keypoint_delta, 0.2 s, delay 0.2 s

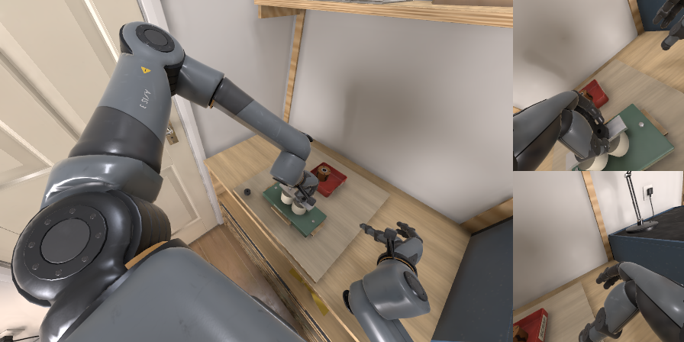R 363 470 211, 4 58 81, 100 0 -5, 85, tips 17 -4 124, 28 97 125, 6 97 124, -13 40 67. L 167 509 346, -1 100 0, -78 -1 -63, 26, tips 17 -25 123, 25 -68 125, 6 -66 125, -13 -42 57. Base. Camera 639, 0 73 68, 100 0 0

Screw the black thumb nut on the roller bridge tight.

R501500499495500501504500501t500500500i500500500m500500500r500500500 L501501501530500475470500525t500504500i500496500m500493499r500502507 B500500500
